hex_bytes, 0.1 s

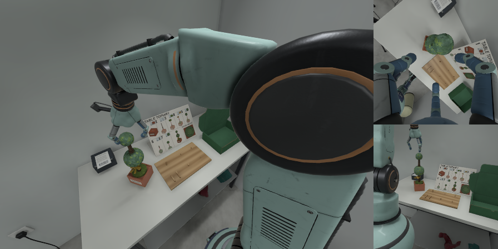R -229 331 370, -24 95 21, 51 -6 86, 87, tips 0 -52 147, 45 26 146, -45 26 146. Base. Camera 747, 0 62 79, 100 0 0

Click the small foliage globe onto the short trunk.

7A67F77CD7EA8AB7E0617800800800800800800800800800800800800
